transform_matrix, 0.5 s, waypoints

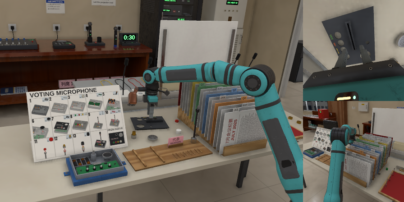R 635 626 58, 0 0 -100, -99 -14 0, 37. Base. Camera -878 801 737, 92 -11 -37, -9 -99 7
matrix: 0.140 -0.990 0.001 0.635 -0.990 -0.140 0.000 0.626 0.000 -0.001 -1.000 0.058; gripper: 0.037
base: 0.000 0.000 0.000

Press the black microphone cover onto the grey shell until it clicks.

matrix: 0.139 -0.990 -0.001 0.634 -0.990 -0.139 -0.001 0.626 0.001 0.001 -1.000 0.052
